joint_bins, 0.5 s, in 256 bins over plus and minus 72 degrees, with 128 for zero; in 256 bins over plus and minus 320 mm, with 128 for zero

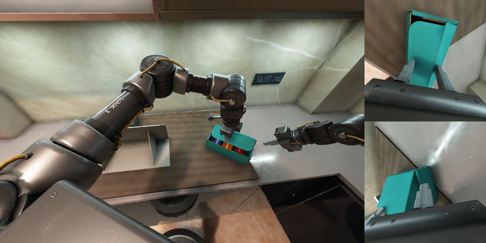R joints 98 39 -117 83 -34 21 -23, 652 -223 119, 23 54 -81, -17 -80 -58, 0. L joints 102 1 -102 85 -67 -6 71, 595 -36 169, 34 -17 -92, 90 -21 37, 50. Torso joints 775. Base. Head 22 42. Camera 127 31 618, 69 28 -67, 37 -93 0

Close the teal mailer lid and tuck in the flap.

119 97 131 97 128 116 133 0 128 128 128 128 128 128 128 115 128 128 128 128 128 128
